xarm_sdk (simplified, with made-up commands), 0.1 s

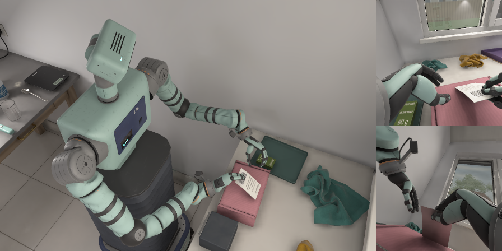R 462 132 141, 63 69 -36, 47 3 88, 0, tips 13 33 104, 17 41 105, 3 41 105. L 494 217 135, 21 -62 -75, -97 -23 -9, 30, tips 13 -18 104, 18 -61 105, 4 -60 105. Base. Camera 614 -583 1251, -31 59 -75, 90 44 -3
right.set_servo_cartesian([462.2, 132.2, 140.6, 112.1, -17.6, 130.5])
right.set_gripper_position(0)
right.move_thumb(12.7, 32.6, 104.3)
right.move_index(16.6, 40.9, 105.0)
right.move_middle(3.2, 41.4, 104.9)
left.set_servo_cartesian([493.8, 216.6, 135.5, -173.2, -40.6, -81.4])
left.set_gripper_position(315)
left.move_thumb(12.7, -18.0, 104.1)
left.move_index(17.9, -60.8, 105.5)
left.move_middle(3.6, -60.3, 105.1)
base.move(0.0, 0.0, 0.0)

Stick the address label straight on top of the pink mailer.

right.set_servo_cartesian([455.1, 132.2, 123.9, 112.2, -17.6, 130.8])
right.move_thumb(13.8, 43.4, 100.4)
right.move_index(16.4, 33.0, 102.0)
right.move_middle(3.7, 37.1, 102.5)
left.set_servo_cartesian([497.8, 197.6, 135.7, -173.2, -40.5, -81.5])
left.move_index(17.8, -61.1, 105.4)
left.move_middle(3.6, -60.2, 105.1)
base.move(-0.1, 0.0, 0.0)
